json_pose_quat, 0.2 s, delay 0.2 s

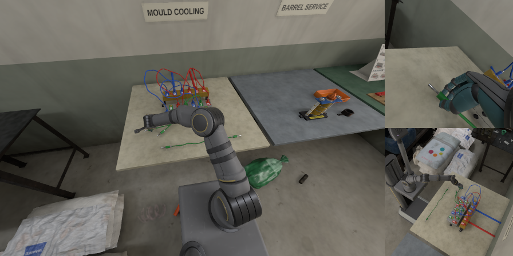R 546 331 40, 3 10 -99, 98 18 5, 8, tips 12 27 105, 21 48 105, 4 48 105. Base. Head -9 52. Camera 13 147 676, 62 -9 -78, -15 -99 0
{"arm": {"position": [0.546, 0.331, 0.040], "rotation": [0.020, -0.639, -0.767, -0.048], "gripper": 0.008, "thumb": [0.012, 0.027, 0.105], "index": [0.021, 0.048, 0.105], "middle": [0.004, 0.048, 0.105]}, "base": [0.000, 0.000, 0.000], "head": [-0.149, 0.899]}

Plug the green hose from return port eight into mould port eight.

{"arm": {"position": [0.546, 0.327, 0.056], "rotation": [0.020, -0.638, -0.768, -0.047], "gripper": 0.000, "thumb": [0.015, 0.053, 0.094], "index": [0.018, 0.038, 0.100], "middle": [0.004, 0.037, 0.099]}}
